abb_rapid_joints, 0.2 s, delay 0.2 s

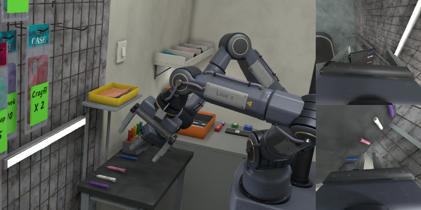R joints -41 57 -8 100 -104 31 -10, 548 67 104, 71 5 -71, 45 74 51, 24. L joints -59 -40 -58 111 -55 65 -80, 372 432 290, 50 -2 -87, 86 7 50, 110. Torso joints 507. Base. Camera -66 1416 713, 36 -89 -28, -91 -40 10
T_ROB_R: MoveAbsJ [-41.3,57.0,-7.7,100.4,-104.2,31.0,-10.4], vmax, fine, tool0;
T_ROB_R: g_MoveTo 23.6;
T_ROB_L: MoveAbsJ [-59.2,-39.5,-57.8,110.9,-54.8,64.6,-80.2], vmax, fine, tool0;
T_ROB_L: g_MoveTo 110.0;
Set_torso [506.6];
Set_base [0.0,0.0,0.0];

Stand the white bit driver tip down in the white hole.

T_ROB_R: MoveAbsJ [-44.7,62.2,-8.1,94.7,-98.3,31.1,-29.4], vmax, fine, tool0;
Set_base [0.0,-0.1,0.0];
